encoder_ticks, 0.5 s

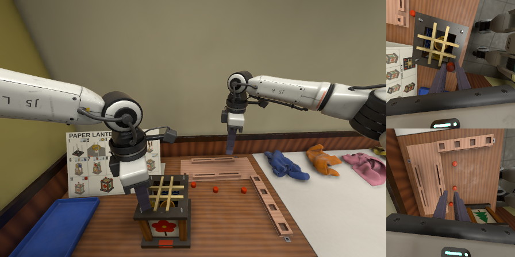R joints 106 42 -101 78 -78 92 -28, 540 -281 1026, 0 0 -100, -89 45 0, 18. L joints 129 12 -123 100 -53 66 165, 414 39 1019, 0 1 -100, -99 -13 0, 24. Torso joints 381. Base. Camera 157 -25 1375, 83 -23 -50, -27 -96 0
3258,2530,894,2938,1159,3098,1729,18,3517,2185,648,3184,1449,2798,3930,24,381,0,0,2048

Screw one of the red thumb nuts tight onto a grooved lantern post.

3258,2531,894,2938,1159,3098,1728,18,3516,2210,637,3208,1436,2785,3925,22,381,0,0,2048
